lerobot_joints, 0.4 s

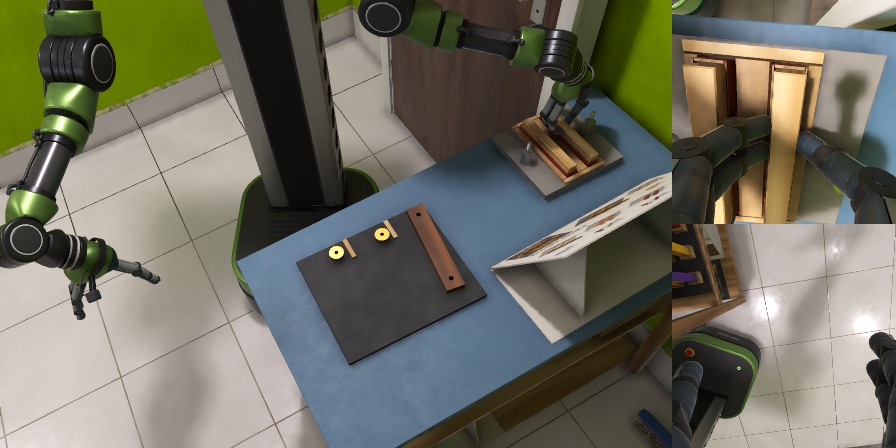R joints 7 28 55 34 -104 59, 598 -221 135, 2 0 -100, 45 -89 1, 126, tips 0 -75 146, 12 74 147, -12 74 147. L joints 80 7 72 -29 -51 -128, 125 686 54, 3 -2 -100, -49 87 -3, 17, tips 0 17 145, 12 -17 146, -12 -17 147. Torso joints 786. Base. Camera 1111 340 1122, -55 -12 -82, -5 99 -11
{"right_j1.pos": 6.7, "right_j2.pos": 28.2, "right_j3.pos": 55.4, "right_j4.pos": 33.9, "right_j5.pos": -104.1, "right_j6.pos": 58.6, "right_grip.pos": 100, "right_thumb_x.pos": 0.0, "right_thumb_y.pos": -74.9, "right_thumb_z.pos": 145.6, "right_index_x.pos": 11.5, "right_index_y.pos": 73.6, "right_index_z.pos": 146.7, "right_middle_x.pos": -11.5, "right_middle_y.pos": 73.6, "right_middle_z.pos": 146.7, "left_j1.pos": 80.3, "left_j2.pos": 7.2, "left_j3.pos": 72.0, "left_j4.pos": -28.9, "left_j5.pos": -51.0, "left_j6.pos": -127.6, "left_grip.pos": 13, "left_thumb_x.pos": 0.0, "left_thumb_y.pos": 17.1, "left_thumb_z.pos": 145.2, "left_index_x.pos": 11.5, "left_index_y.pos": -17.0, "left_index_z.pos": 146.5, "left_middle_x.pos": -11.5, "left_middle_y.pos": -17.0, "left_middle_z.pos": 146.6, "t1.pos": 786.1, "forward.pos": 0.0, "left.pos": 0.0, "turn_left.pos": 0.0}

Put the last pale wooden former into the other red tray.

{"right_j1.pos": 6.8, "right_j2.pos": 28.2, "right_j3.pos": 55.4, "right_j4.pos": 33.9, "right_j5.pos": -104.2, "right_j6.pos": 58.5, "right_grip.pos": 100, "right_thumb_x.pos": 0.0, "right_thumb_y.pos": -74.8, "right_thumb_z.pos": 145.6, "right_index_x.pos": 11.5, "right_index_y.pos": 73.6, "right_index_z.pos": 146.8, "right_middle_x.pos": -11.5, "right_middle_y.pos": 73.6, "right_middle_z.pos": 146.8, "left_j1.pos": 77.7, "left_j2.pos": 2.5, "left_j3.pos": 84.2, "left_j4.pos": -28.5, "left_j5.pos": -57.2, "left_j6.pos": -128.0, "left_grip.pos": 24, "left_thumb_x.pos": 0.0, "left_thumb_y.pos": 25.6, "left_thumb_z.pos": 145.3, "left_index_x.pos": 11.5, "left_index_y.pos": -25.0, "left_index_z.pos": 146.6, "left_middle_x.pos": -11.5, "left_middle_y.pos": -25.9, "left_middle_z.pos": 146.8, "t1.pos": 786.1, "forward.pos": 0.0, "left.pos": 0.0, "turn_left.pos": 0.0}
